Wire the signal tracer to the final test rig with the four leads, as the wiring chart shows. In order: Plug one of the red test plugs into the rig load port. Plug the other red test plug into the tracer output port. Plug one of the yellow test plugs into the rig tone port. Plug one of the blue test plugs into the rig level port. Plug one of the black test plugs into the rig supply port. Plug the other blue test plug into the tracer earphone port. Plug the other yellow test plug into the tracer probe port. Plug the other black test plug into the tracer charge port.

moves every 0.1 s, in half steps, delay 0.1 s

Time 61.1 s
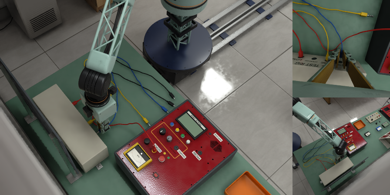C560 R454824401497600498563500423012e496684499

R493498493
R491500494
R491502494
R493500493
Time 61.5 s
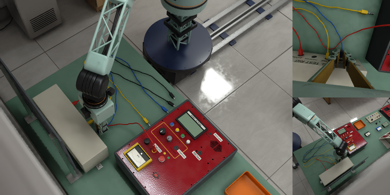C560 R453824400497600498563500423012e495686499

R492498491
R489500491
R489500491
R489500491
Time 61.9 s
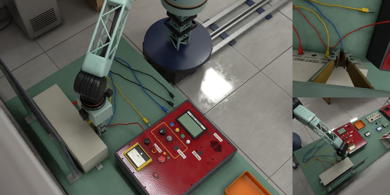C560 R451824399498600498563500422012e494688498

R488500489
R488500489
hold
hold
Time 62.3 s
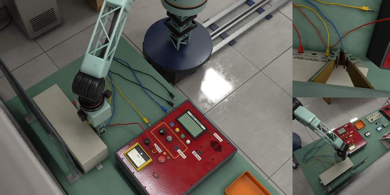C560 R450824398498600499563500423012e493690497

R498500497
R501500502
R501500502
hold
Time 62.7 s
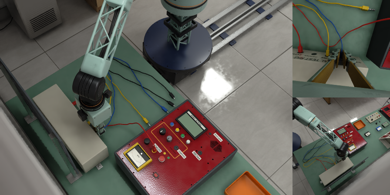C560 R450824398497600498563500423012e494689498

hold
R501500502500500500516
hold
hold
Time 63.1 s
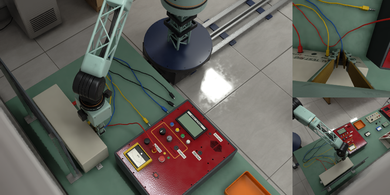C560 R450824398497600498563500423013e494689498

hold
R500496500
R500492500
R511480505
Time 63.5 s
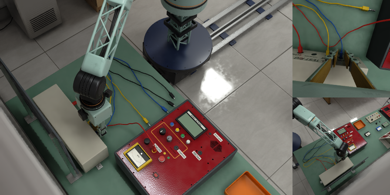C560 R450824398497600497563500423028e494688498

R526464514500496500500
R547456527500486500500
R564464534501474502500
R572478539503464501500
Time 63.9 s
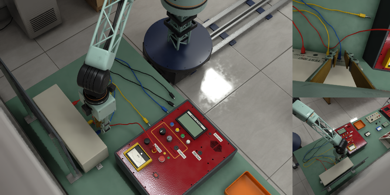C560 R456817401497600496567499426028e497679501

R569486538503458498500
R562490535503454498500
R559494530503454498500
R555496528503454498500
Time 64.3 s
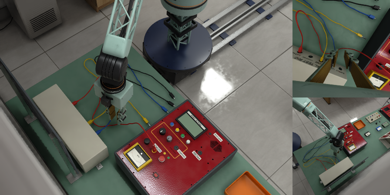C560 R471814409497600496586500449028e506665506

R552498528503454498500
R552496528503454498500
R551496526502454499500
R549498527502454499500
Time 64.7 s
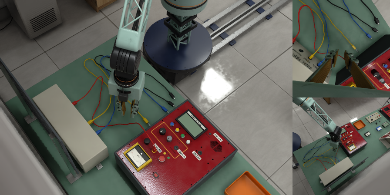C560 R482813415499600496598501483028e512658508

R551500526503454498500
R549502527503454498500
R548502525502454499500
R551500526502454499500
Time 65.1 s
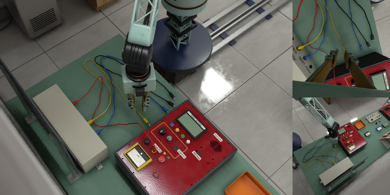C560 R493813420500600496598501518028e517652511

R555502528502454499500
R556506530502454499500
R560506532502454499500
R566512533503456498500
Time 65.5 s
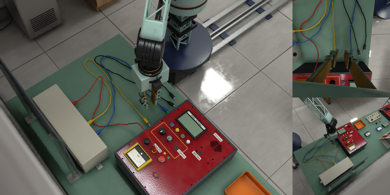C560 R505814427501600496586501551028e524648513

R572518539503460498500
R571526537502468499500
R563534533502480499500
R544534523501490497500
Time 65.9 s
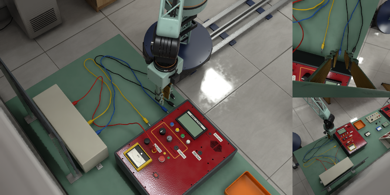C560 R520818434502600497567501575028e532645514

R522522512
R506508506
R502502499
hold
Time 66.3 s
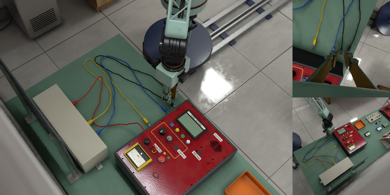C560 R526823438502600497563501578028e535646512

hold
hold
R500504500500500500494
R500510500500498500500
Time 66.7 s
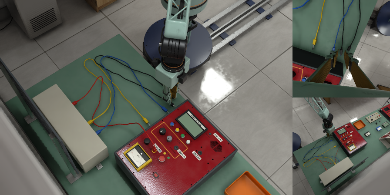C560 R526823437503600497563500577028e534646512

R500524500500496500500
R500536500500496500500
R500540500500496500500
R500532500
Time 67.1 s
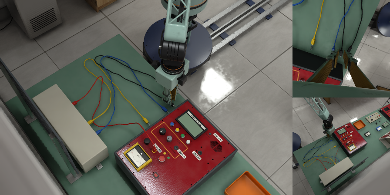C560 R526826437503600498562500579022e534649510

R500518500
R500508500
hold
R500500500500500500478
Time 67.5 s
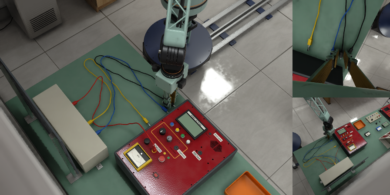C560 R526832437503600498561500580022e534652507

hold
hold
hold
hold
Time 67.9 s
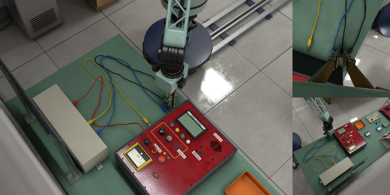C560 R526832437503600498561500580012e534652507

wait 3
R498498501
R497490502
R489470502500502500500
R481450501500506500500
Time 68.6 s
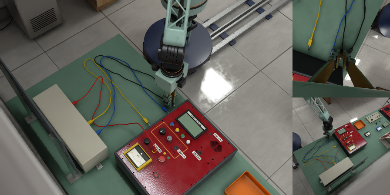C560 R526831438503600498561500579012e534651508

R469436494500516500500
R459434486502524499500
R455446480503530501500
R457458476503534501500
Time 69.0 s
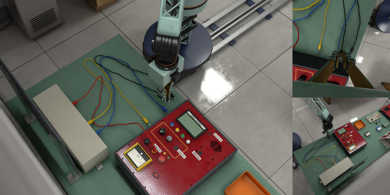C560 R519817436503600497571500570012e531644514

R458470473501536502500
R458476473500536500500
R463482474498536501500
R463484474498538501500
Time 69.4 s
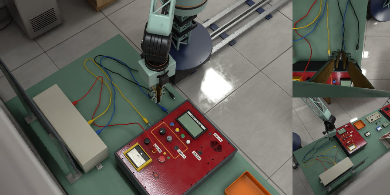C560 R511811431503600497586499551012e526644515

R465486473498536501500
R465488473498536501500
R467490472499536503500
R467494472499536503500
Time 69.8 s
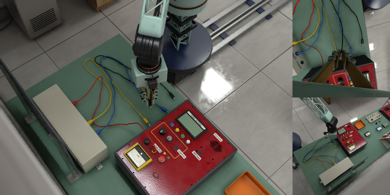C560 R502808424501600497598499522012e522646514

R468496471500536500500
R467496472498536501500
R467496472498536501500
R467498469498536501500
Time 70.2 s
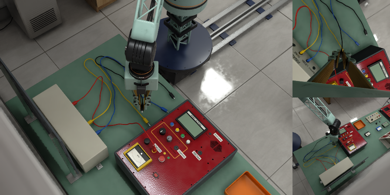C560 R495806418500600497600500494012e519650512

R467502469498536501500
R466502467498536501500
R465502466498536501500
R464506464498536501500
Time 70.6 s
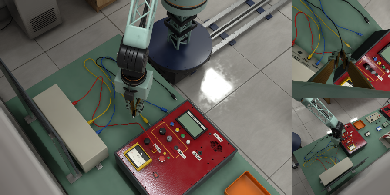C560 R487806411500600497594500467012e515656509

R463510462498536501500
R460512462497536502500
R458516458497536502500
R457522457497534502500
